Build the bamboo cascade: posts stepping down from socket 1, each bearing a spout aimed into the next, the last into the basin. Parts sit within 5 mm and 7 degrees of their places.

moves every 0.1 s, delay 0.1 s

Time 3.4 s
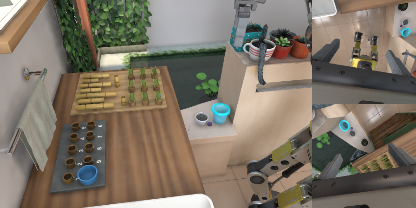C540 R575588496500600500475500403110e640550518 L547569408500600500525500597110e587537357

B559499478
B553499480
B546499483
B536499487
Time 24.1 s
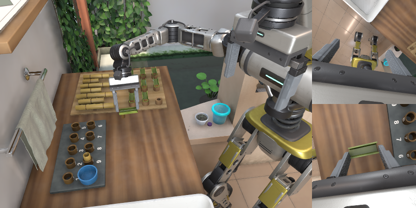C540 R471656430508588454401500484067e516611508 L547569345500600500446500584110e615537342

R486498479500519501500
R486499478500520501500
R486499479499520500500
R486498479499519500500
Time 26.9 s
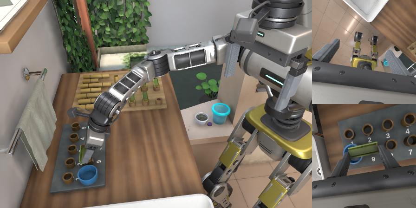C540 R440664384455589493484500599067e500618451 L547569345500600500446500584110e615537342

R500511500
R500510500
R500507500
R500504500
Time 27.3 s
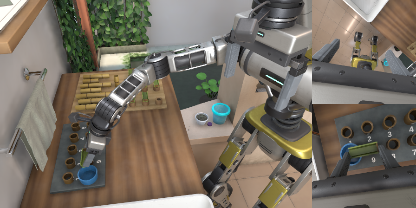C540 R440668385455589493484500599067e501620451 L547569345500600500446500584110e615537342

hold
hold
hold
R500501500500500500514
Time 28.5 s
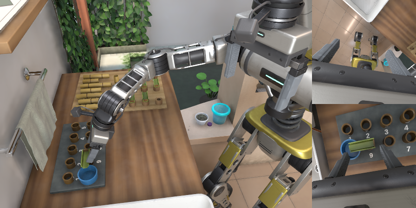C540 R445660389459591490476500597074e500617459 L547569345500600500446500584110e615537342

R508490545503484491500
R506495547503483491493
R504498548504483491500
R503499549505484491493
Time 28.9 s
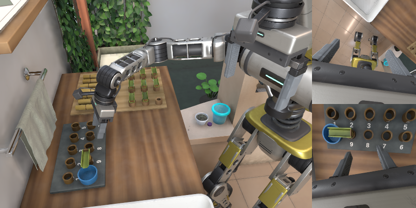C540 R448657407472595486456500590059e500615473 L547569345500600500446500584110e615537342

R503499549505484491500
R503499549505484492493
R502500549506484493500
R501500549507484493495
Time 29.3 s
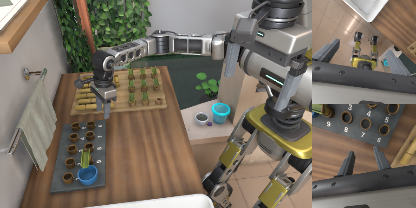C540 R449657429488599489435500576045e504613486 L547569345500600500446500584110e615537342

R501499549507483493500
R502499550507483494500
R502499551508484495500
R501499550508484495500
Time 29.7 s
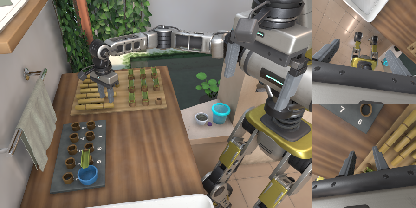C540 R449657451499600498418500557040e507611494 L547569345500600500446500584110e615537342

R500499550508484495500
R500499550509484496500
R500499550509483497500
R500500551509483497500
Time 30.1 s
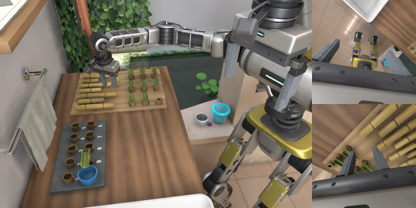C540 R449656474504599511406500535040e510609500 L547569345500600500446500584110e615537342

R500501551509484498500
R500503550509484498500
R500506549510484499500
R499510542509485500500
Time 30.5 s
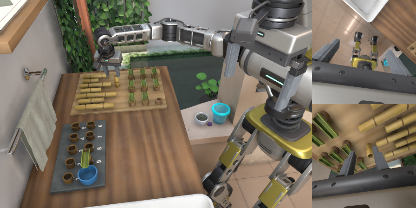C540 R449657496503597526401500511040e514608506 L547569345500600500446500584110e615537342

R499515530507488500500
R500514517505492500500
R500507507
hold
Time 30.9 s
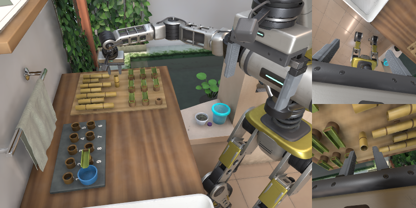C540 R448662508498594535400500495040e518609511 L547569345500600500446500584110e615537342

hold
hold
R500508501499500499500
R500516504
R499518506
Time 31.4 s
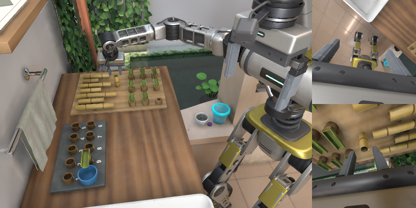C540 R448665508499594534400500495040e518609511 L547569345500600500446500584110e615537342

R499516505
R500511504
R500507503
R500504501
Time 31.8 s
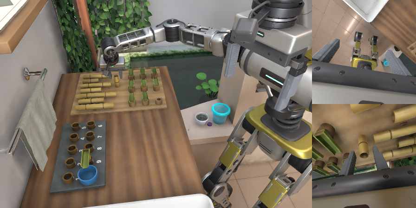C540 R448671511499594534400501495040e518610510 L547569345500600500446500584110e615537342

R500502500
hold
R500500500500500500470
hold
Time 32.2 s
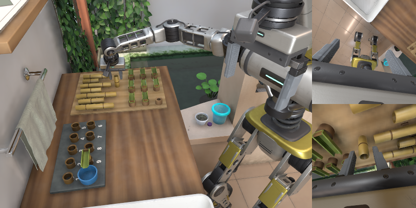C540 R448672511499594534400501495040e518611510 L547569345500600500446500584110e615537342

hold
hold
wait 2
R500488500500499500500
R500476497500497500500
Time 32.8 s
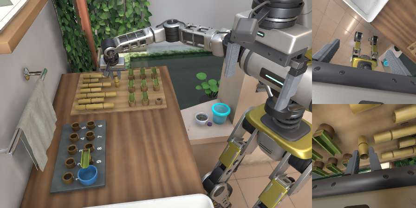C540 R448672511499594534400501495022e518611510 L547569345500600500446500584110e615537342

R498472483500492500500
R495474468500486500500
R493482456500483500500e492496492
R493490450500482500500e488498487
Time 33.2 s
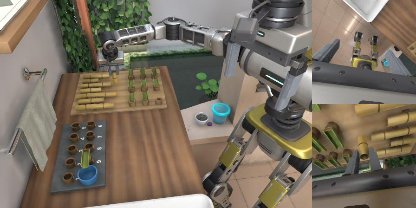C540 R447661503494594533402500483022e518609510 L547569345500600500446500584110e615537342

R493494447500482500500e488500485
R493496447500483500500
R493497447500483500500
R493498447499482500500
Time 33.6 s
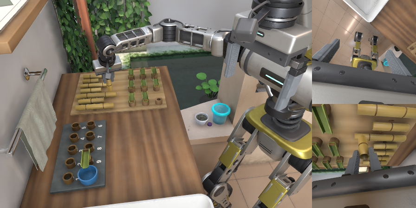C540 R444657480485594531410500457022e512608504 L547569345500600500446500584110e615537342

R493498447499482500500
R493497447500482500500
R493497447500482500500
R493498447500483500500
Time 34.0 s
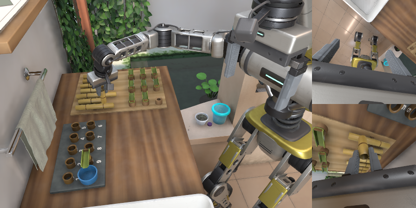C540 R442656457478594525425500434022e506609492 L547569345500600500446500584110e615537342

R493498447500483500500
R493498447500482500500
R494498447499482501500
R494499447499482501500
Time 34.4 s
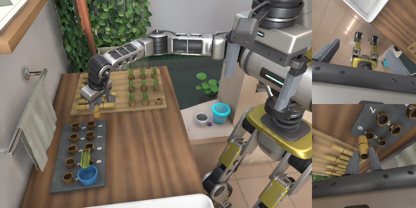C540 R439655433472594519446501416022e501609477 L547569345500600500446500584110e615537342

R494503448500483500500
R494507452500484500500
R496514465500486501500
R498518480500490501500
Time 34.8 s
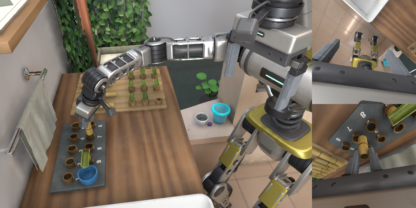C540 R436656410468594511470500405022e499610461 L547569345500600500446500584110e615537342

R499512492499495500500
R499504498499498500500
hold
hold
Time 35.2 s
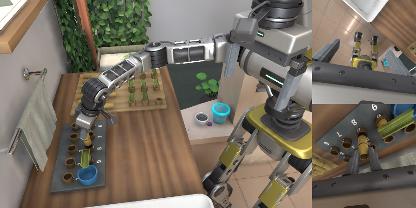C540 R436661404467594507480500402022e499612457 L547569345500600500446500584110e615537342

R500504500
R500508500
R500510500
R500510500
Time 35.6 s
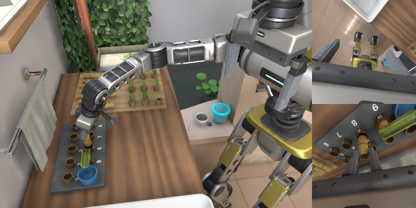C540 R436663405467594507479500402022e499612457 L547569345500600500446500584110e615537342

R500511500
R500512500
R500510500
R500507500
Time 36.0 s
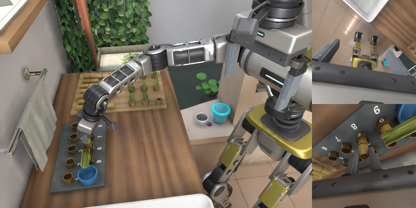C540 R436668405467594507479500402022e499615457 L547569345500600500446500584110e615537342

R500504500
hold
hold
R500501500500500499515
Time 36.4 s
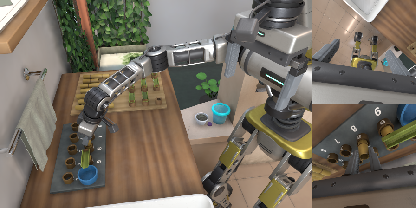C540 R436670404466594507479500402022e499615457 L547569345500600500446500584110e615537342

hold
hold
hold
R501498500
R505487499
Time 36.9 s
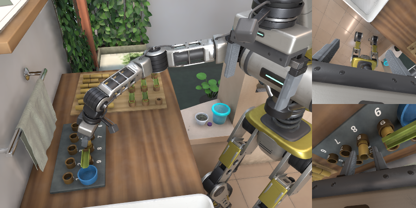C540 R436670404467594507479500402037e499615457 L547569345500600500446500584110e615537342

R510475501
R517470512
R523474526500499498515
R525485538499497492500
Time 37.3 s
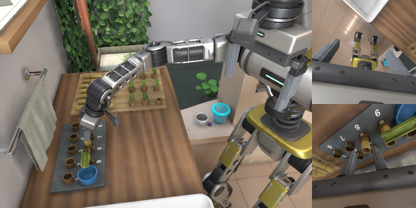C540 R440661406467594507479500402037e499612463 L547569345500600500446500584110e615537342

R526496546498495486517
R526502549497494483500
R526504550497494483514
R525504550498493483500
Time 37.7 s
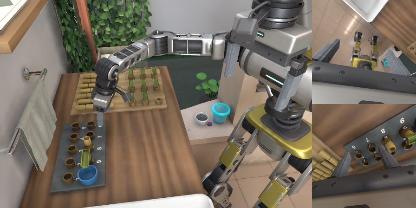C540 R451658425483599502486500401066e502610483 L547569345500600500446500584110e615537342

R525505551499493482503
R525504551499494482500
R525504551499494483500
R525504550500494483500
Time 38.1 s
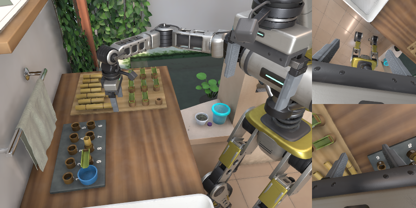C540 R462659448509600500496500400083e509610498 L547569345500600500446500584110e615537342

R525505550501494483500
R525507548501494484500
R525511544501494484500
R521516531501495487500
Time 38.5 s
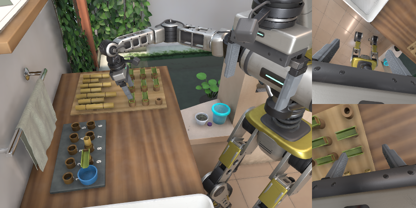C540 R473662470533594502506500400083e516610508 L547569345500600500446500584110e615537342

R516518517501496491500
R508511507501498495500
R502504502
hold
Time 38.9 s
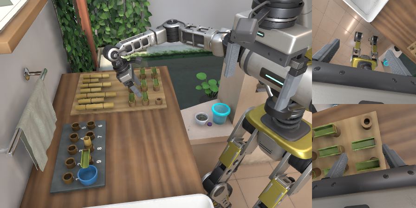C540 R480668479547588505511500401083e518611510 L547569345500600500446500584110e615537342

R500500500500500500500
R500501500
R504507500
R507514499
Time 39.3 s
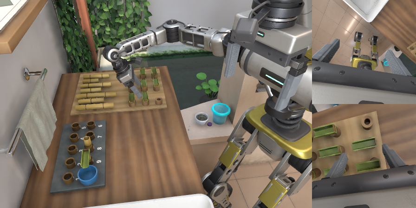C540 R480669479547588505512500401083e518611510 L547569345500600500446500584110e615537342

R508516500
R508515501
R506511501
R504507500
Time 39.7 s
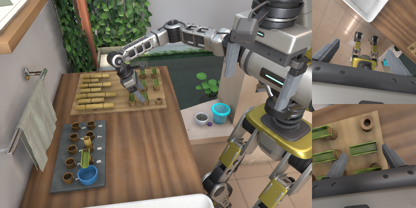C540 R484675480547588506512500401083e519611512 L547569345500600500446500584110e615537342

hold
R501501500
R500501500500500500471
hold
